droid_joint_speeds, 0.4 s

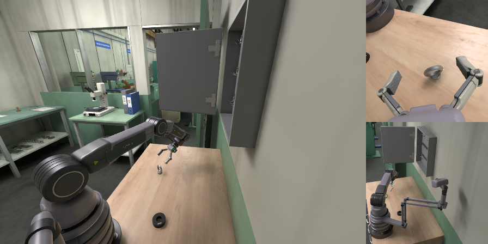R joints -15 82 46 20 105 20, 416 180 101, -82 12 -56, 16 99 -2, 92. Camera 42 -431 607, 63 69 -35, 74 -67 0

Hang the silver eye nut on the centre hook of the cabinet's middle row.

[-0.08, 0.15, -0.24, -0.12, 0.09, -0.14, 0.00]
